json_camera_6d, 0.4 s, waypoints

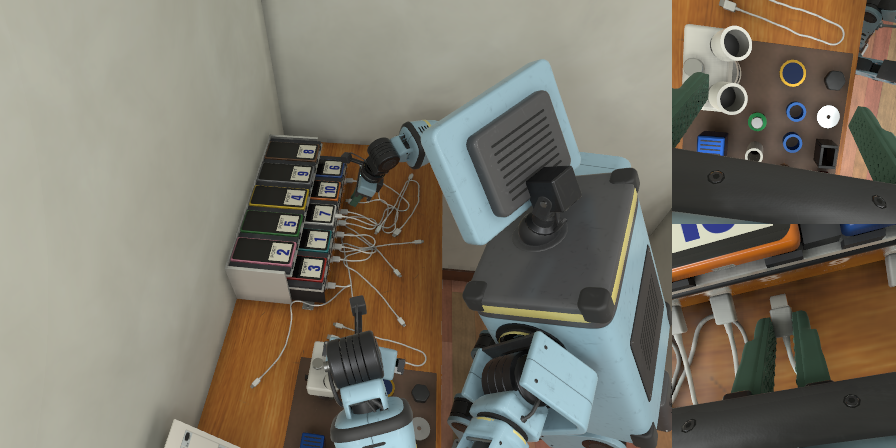R 56 -74 1445, -34 54 77, 15 -78 61, 15. L 56 246 883, 14 25 96, 97 16 -18, 110. Base. Camera 1125, -5 -62 -78
{"right": {"position": [0.056, -0.074, 1.445], "rotation": [-0.927, -0.324, -0.188, 0.147, -0.776, 0.613], "gripper": 0.015}, "left": {"position": [0.056, 0.246, 0.883], "rotation": [0.201, -0.954, 0.221, 0.970, 0.163, -0.182], "gripper": 0.110}, "base": [0.000, 0.000, 0.000]}

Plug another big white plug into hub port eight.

{"right": {"position": [0.049, -0.075, 1.446], "rotation": [-0.927, -0.324, -0.187, 0.148, -0.776, 0.613], "gripper": 0.000}, "left": {"position": [0.056, 0.247, 0.883], "rotation": [0.201, -0.954, 0.221, 0.970, 0.162, -0.182], "gripper": 0.110}, "base": [0.000, 0.000, 0.000]}
